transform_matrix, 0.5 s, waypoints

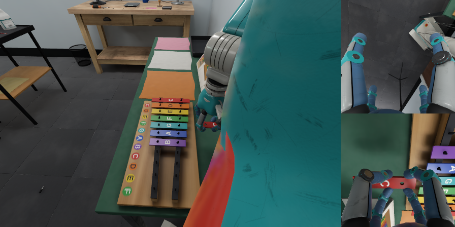R 165 -380 87, 0 -1 -100, 95 -30 0, 31, tips 0 -22 122, 22 0 122, 0 22 122, -22 0 122. L 485 271 508, 0 -1 -100, 0 -100 1, 126, tips 0 73 123, 73 0 123, 0 -73 123, -73 0 123. Base. Head -60 45. Camera 116 -71 424, 35 -61 -71, -87 -50 0
right matrix: 0.304 0.953 -0.002 0.165 0.953 -0.304 -0.009 -0.380 -0.009 0.001 -1.000 0.087; gripper: 0.031; thumb: 0.000 -0.022 0.122; index: 0.022 0.000 0.122; middle: 0.000 0.022 0.122; ring: -0.022 0.000 0.122
left matrix: 1.000 0.001 -0.004 0.485 0.001 -1.000 -0.007 0.271 -0.004 0.007 -1.000 0.508; gripper: 0.126; thumb: 0.000 0.073 0.123; index: 0.073 0.000 0.123; middle: 0.000 -0.073 0.123; ring: -0.073 0.000 0.123
base: 0.000 0.000 0.000
head: -1.047 0.784

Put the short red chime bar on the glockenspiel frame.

right matrix: 0.306 0.952 -0.001 0.238 0.952 -0.306 -0.010 -0.290 -0.009 0.002 -1.000 0.087; gripper: 0.016; thumb: 0.000 -0.006 0.113; index: -0.003 0.000 0.108; middle: 0.000 -0.002 0.109; ring: 0.003 0.000 0.109
left matrix: 1.000 0.001 -0.005 0.485 0.001 -1.000 -0.007 0.271 -0.005 0.007 -1.000 0.508
head: -1.047 0.783
